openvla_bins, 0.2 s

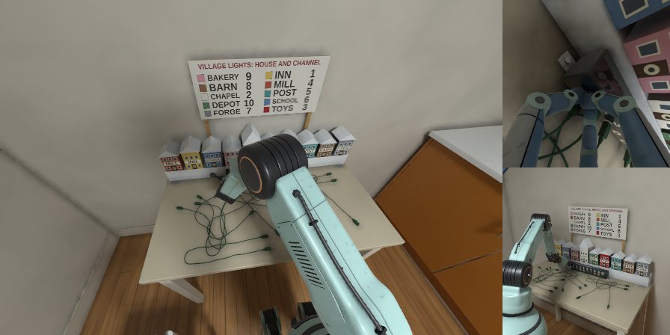R -99 61 873, -5 -12 99, 85 -53 -2, 0, tips 0 -10 145, -2 0 139, -6 10 144. Base. Camera 1503, 0 -70 -71

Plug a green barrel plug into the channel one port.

129 129 125 128 128 128 16 128 110 135 145 138 138 109 139 138 128 128 128
